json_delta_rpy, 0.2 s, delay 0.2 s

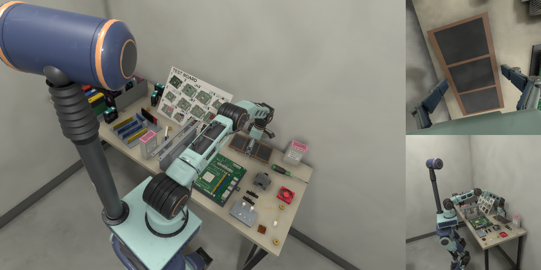R 698 2 15, 0 0 -100, -97 -23 0, 138. Base. Camera -201 -246 1009, 57 37 -73, 64 -76 11

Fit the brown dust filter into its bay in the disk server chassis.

{"arm": {"position": {"x": -0.3, "y": 0.1, "z": 0.4}, "grip": 0.88}}
